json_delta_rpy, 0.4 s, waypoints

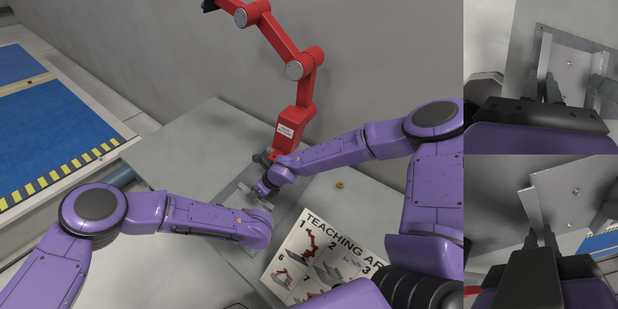R 485 -227 79, 26 31 -92, -50 85 14, 18. L 399 -113 80, 50 13 -86, 50 -85 16, 18. Base. Head -18 48. Camera 126 -24 750, 64 -21 -74, -31 -95 0

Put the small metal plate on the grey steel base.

{"right": {"position": {"x": -0.8, "y": -0.2, "z": 0.7}, "rotation": {"roll": 0.0, "pitch": 0.3, "yaw": -0.9}, "grip": 0.44}, "left": {"position": {"x": 0.3, "y": 0.6, "z": -0.1}, "rotation": {"roll": 0.2, "pitch": -0.2, "yaw": -0.1}, "grip": 0.44}, "base": {"forward": -0.3, "left": 0.0, "turn_left": 0.0}, "head": {"pan": 0.2, "tilt": 0.0}}
